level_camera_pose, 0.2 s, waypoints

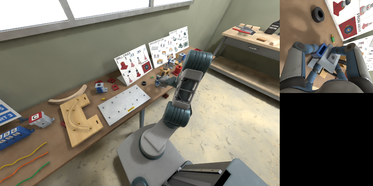R 200 654 685, -22 64 73, 72 -40 57, 70, tips 0 -44 156, 33 0 154, 0 45 157, -35 0 154. Base. Head -33 51. Camera 1552, 0 78 63, 100 0 0
R550664421478564573572460557070t500500500i500500500m500500500r500500500 B500500500 E500500

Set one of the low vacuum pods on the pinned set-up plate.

R550661421477564573572461557055t500517495i485500495m501471490r514500496
